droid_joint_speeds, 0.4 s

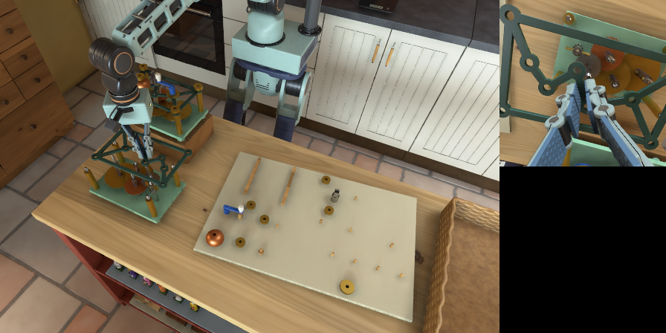R joints 2 55 -9 51 9 76 -39, 686 -61 1022, 0 1 -100, 50 -86 -1, 9. Torso joints 402. Base. Camera 1120 446 1703, -58 -26 -77, -43 90 1

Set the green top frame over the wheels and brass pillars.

[0.19, 0.22, 0.01, -0.29, 0.01, 0.06, -0.12, 1.00, 0.000, 0.000, 0.000, 0.000]
